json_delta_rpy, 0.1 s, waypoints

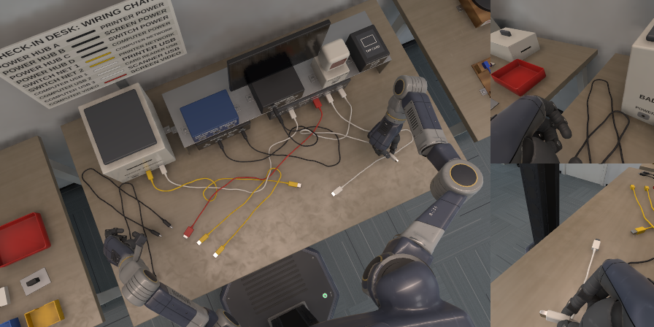R 345 -489 817, -46 -20 -86, -23 97 -10, 0, tips 15 32 125, 17 49 125, 7 43 64, -10 41 57, -22 41 52. L 457 330 874, 38 -29 -88, -61 -79 0, 13, tips 17 -27 107, 17 -67 108, 7 -43 74, -10 -40 66, -22 -39 59. Base. Camera 302 36 1996, 17 -8 -98, -42 -91 0

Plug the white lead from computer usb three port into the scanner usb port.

{"right": {"position": {"x": 13.3, "y": 4.5, "z": 16.4}, "rotation": {"roll": -6.7, "pitch": -1.5, "yaw": -15.9}, "thumb": {"thumb_x": 3.8, "thumb_y": 38.4, "thumb_z": -18.1}, "index": {"index_x": 7.1, "index_y": -34.1, "index_z": -21.4}, "middle": {"middle_x": 0.0, "middle_y": 1.0, "middle_z": -0.8}, "ring": {"ring_x": 0.0, "ring_y": 1.0, "ring_z": -0.9}, "little": {"little_x": 0.3, "little_y": 0.1, "little_z": -0.2}}, "left": {"position": {"x": 0.0, "y": 0.0, "z": -0.2}, "rotation": {"roll": -0.1, "pitch": 0.0, "yaw": 0.0}, "thumb": {"thumb_x": 0.3, "thumb_y": -0.2, "thumb_z": 0.3}, "index": {"index_x": -0.6, "index_y": -0.5, "index_z": 0.2}, "middle": {"middle_x": 0.0, "middle_y": -0.1, "middle_z": 0.2}, "ring": {"ring_x": -0.1, "ring_y": -0.2, "ring_z": -0.9}, "little": {"little_x": 0.1, "little_y": 0.5, "little_z": 0.1}}, "base": {"forward": 0.1, "left": 0.0, "turn_left": 0.0}}
